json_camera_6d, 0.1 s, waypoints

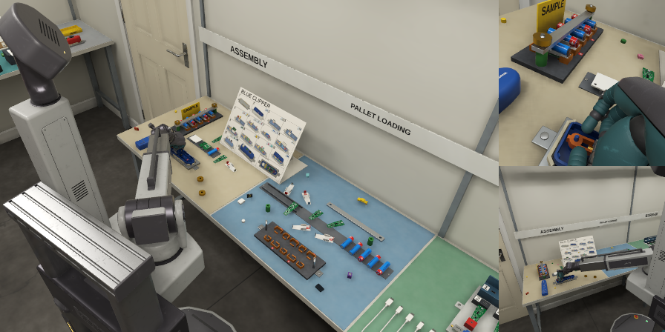R -375 -94 2005, -29 54 79, 70 -44 56, 4, tips 17 31 104, 18 64 105, 6 35 84, -8 31 76, -18 32 68. Base. Camera 2065, -1 -76 -65
{"arm": {"position": [-0.375, -0.094, 2.005], "rotation": [-0.646, -0.721, 0.249, 0.705, -0.439, 0.558], "gripper": 0.004, "thumb": [0.017, 0.031, 0.104], "index": [0.018, 0.064, 0.105], "middle": [0.006, 0.035, 0.084], "ring": [-0.008, 0.031, 0.076], "little": [-0.018, 0.032, 0.068]}, "base": [0.000, 0.000, 0.000]}

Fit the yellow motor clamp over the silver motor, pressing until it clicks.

{"arm": {"position": [-0.375, -0.094, 2.005], "rotation": [-0.646, -0.721, 0.249, 0.705, -0.439, 0.558], "gripper": 0.005, "thumb": [0.017, 0.030, 0.104], "index": [0.018, 0.064, 0.105], "middle": [0.006, 0.036, 0.086], "ring": [-0.009, 0.031, 0.078], "little": [-0.018, 0.033, 0.069]}, "base": [0.000, 0.000, 0.000]}
